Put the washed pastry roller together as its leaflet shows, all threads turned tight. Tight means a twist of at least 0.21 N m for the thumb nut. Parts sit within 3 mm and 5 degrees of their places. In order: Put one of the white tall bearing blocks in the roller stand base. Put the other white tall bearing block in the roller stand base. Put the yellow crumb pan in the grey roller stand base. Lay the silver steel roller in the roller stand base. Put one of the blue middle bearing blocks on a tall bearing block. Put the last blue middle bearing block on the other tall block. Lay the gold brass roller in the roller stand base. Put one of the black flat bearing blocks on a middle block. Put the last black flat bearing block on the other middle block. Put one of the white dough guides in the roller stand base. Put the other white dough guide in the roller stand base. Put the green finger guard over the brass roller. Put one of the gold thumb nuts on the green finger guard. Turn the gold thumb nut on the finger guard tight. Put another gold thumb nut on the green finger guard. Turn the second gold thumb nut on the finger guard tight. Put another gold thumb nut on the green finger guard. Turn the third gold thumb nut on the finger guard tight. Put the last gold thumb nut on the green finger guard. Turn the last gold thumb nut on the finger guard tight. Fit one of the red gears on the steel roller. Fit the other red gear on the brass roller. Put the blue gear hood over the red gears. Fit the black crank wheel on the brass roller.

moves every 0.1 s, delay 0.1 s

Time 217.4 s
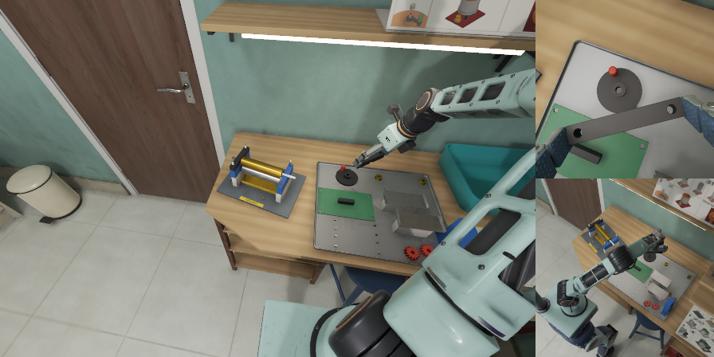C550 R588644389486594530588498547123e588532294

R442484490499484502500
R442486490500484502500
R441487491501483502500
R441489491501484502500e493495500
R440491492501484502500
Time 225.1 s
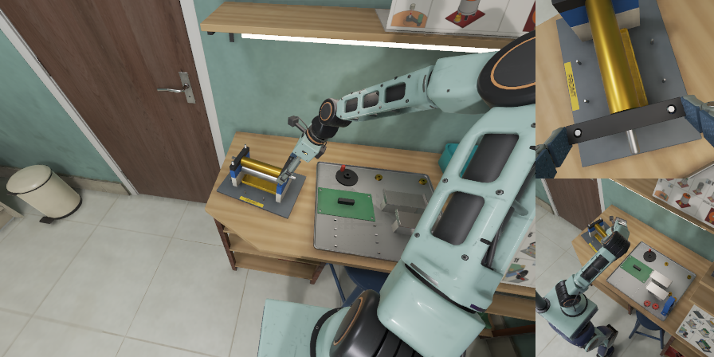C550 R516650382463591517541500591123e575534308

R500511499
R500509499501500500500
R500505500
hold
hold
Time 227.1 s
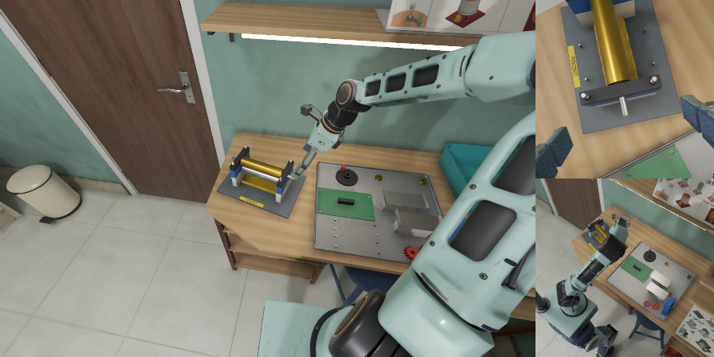C550 R528636377468593516538497593115e576525297

R553498479498497494460e515496477
R555500478498496494469e515497478
R555501478498496494500e512497479
R554503479498497494500e509498482
R555505478498497494500
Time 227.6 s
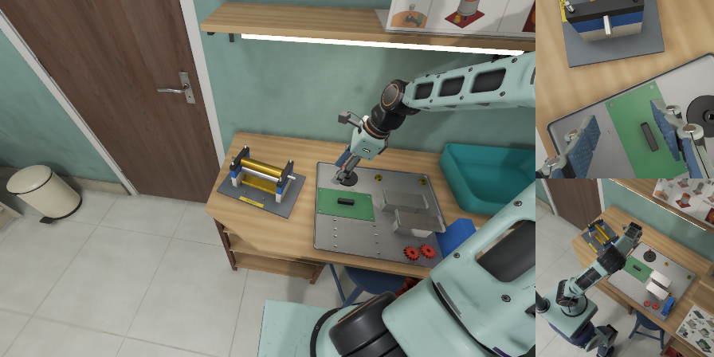C550 R558635366478597512531496595063e583522284

R554505478497496494500
R554505478497496494500
R553506479498497494500
R554508479498497494500
R554509479498496494500
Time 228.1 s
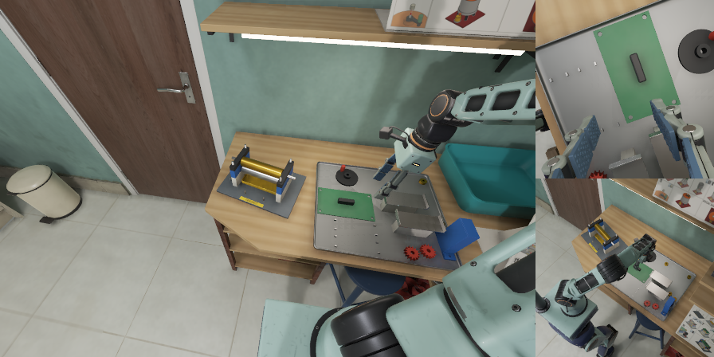C550 R588638353487599507525497597063e588522275

R553511480498496494500
R553513479498497493500e513509492
R549516480498497494500
R542517484498497495500
R531516488498497495500
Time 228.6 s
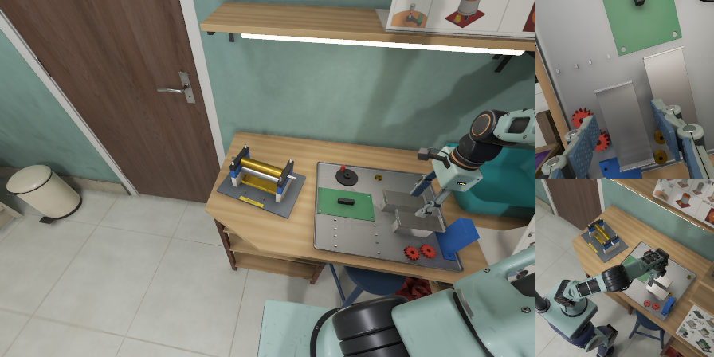C550 R616645342497600502518498598063e596527270

R519512493
R509507497
hold
R500500500500500499500
R499500500
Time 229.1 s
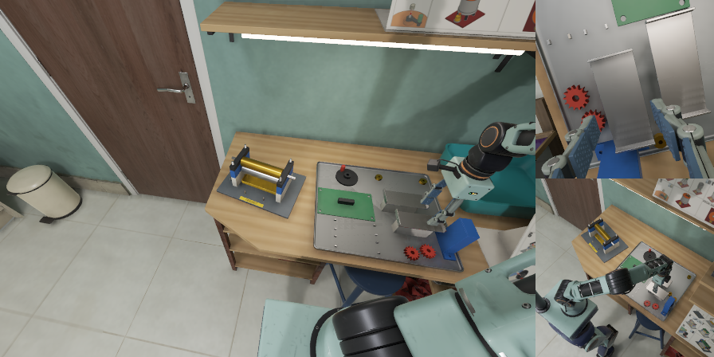C550 R624650339500600501516499599063e599530270

hold
R500502500
R499505500
R499511500
R499517500499501500500
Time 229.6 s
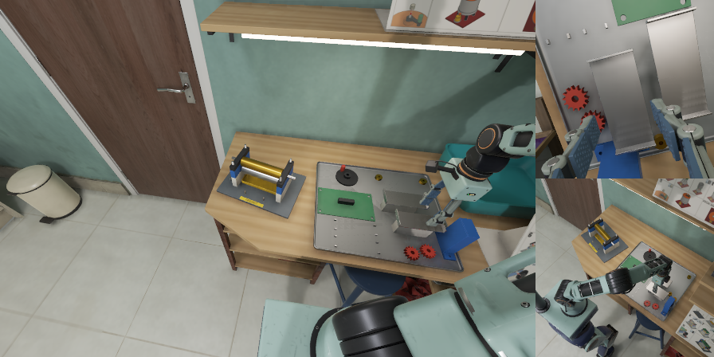C550 R624651339501600501516499599063e599530271

R499521499
R500521500
R500519499
R500516500
R500511500
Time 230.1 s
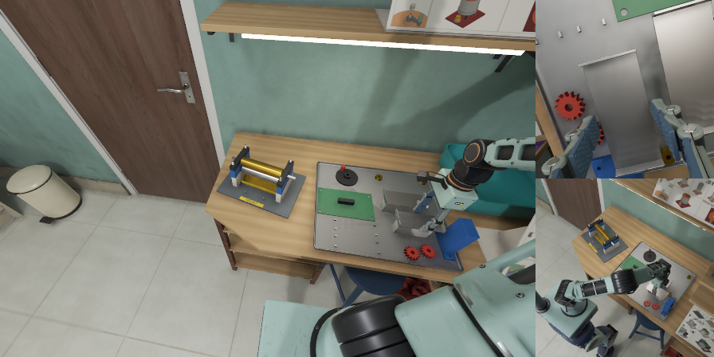C550 R624662339501600500516500599063e602535275

R500507500
R500504500
hold
hold
R500499500500500500486
hold
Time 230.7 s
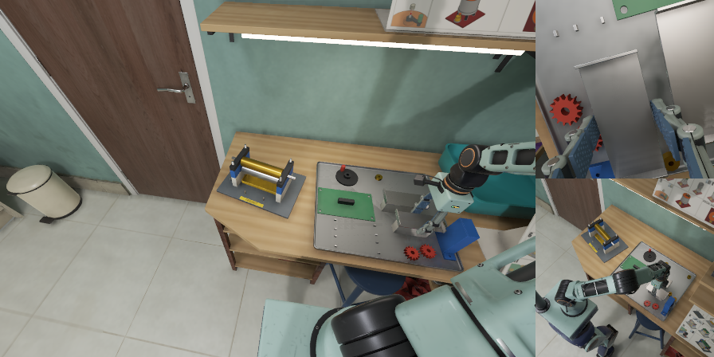C550 R623665339501600500516500599063e603537276

hold
hold
hold
hold
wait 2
R500497500
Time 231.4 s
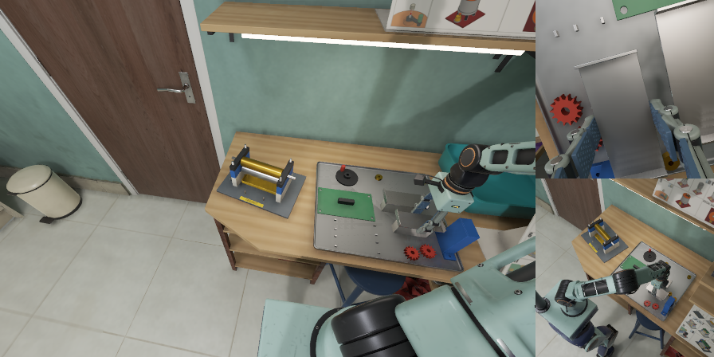C550 R623665339501600500516500599059e603537276

R500492500
R497480502500501500500
R494468505e490485492
R488459510500502500500e485482493
R482456515500503500500e481480498
